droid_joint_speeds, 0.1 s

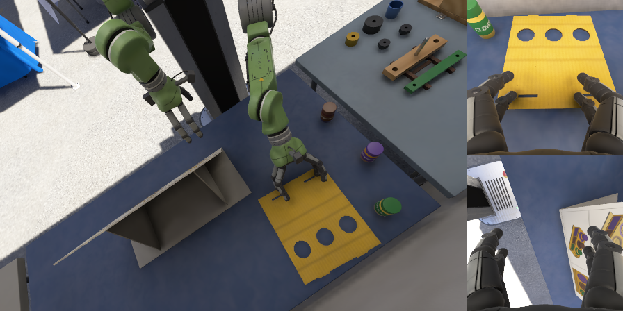R joints 5 -63 85 98 115 158 120, 330 -203 156, 9 6 -99, 98 -21 7, 126, tips 18 -74 147, 18 74 147, -18 74 147, -18 -74 147. L joints -29 0 45 46 -7 -58 137, 653 -33 29, 72 -6 -70, -9 -100 -1, 98, tips 18 57 146, 18 -57 147, -18 -56 147, -18 58 146. Torso joints 651. Base. Camera 755 -153 655, -43 0 -90, 49 84 -23

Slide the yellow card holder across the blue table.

[-0.01, 0.00, 0.00, 0.01, 0.00, 0.00, 0.00, 0.00, 0.000, 0.000, 0.000, 0.000, 0.000, 0.000, 0.000, 0.000, 0.000, 0.000, 0.000, 0.000, 0.00, 0.01, 0.01, 0.00, 0.01, -0.03, 0.00, 0.22, 0.000, 0.000, 0.000, 0.000, 0.000, 0.000, 0.000, 0.000, 0.000, 0.000, 0.000, 0.000, 0.000, 0.000, 0.000, 0.00]
